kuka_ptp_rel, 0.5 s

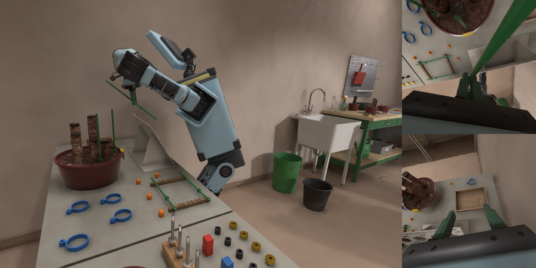R joints 103 49 -40 101 82 -94 11, 563 -262 1205, 52 37 -77, 57 -82 0, 64. L joints 146 40 -96 114 -53 96 -105, 369 158 1151, -14 -1 -99, 3 -100 1, 7. Torso joints 440. Base. Camera 22 1318 1301, -1 -97 -25, -100 0 4

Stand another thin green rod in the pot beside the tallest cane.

R: PTP_REL {A1 -0.12, A2 0.03, A3 -0.02, A4 0.01, A5 -0.02, A6 0.07, A7 -0.03}
L: PTP_REL {A1 5.27, A2 -7.99, A3 -3.44, A4 -7.36, A5 -5.73, A6 -2.87, A7 15.23}
L: GRIP(0.0)
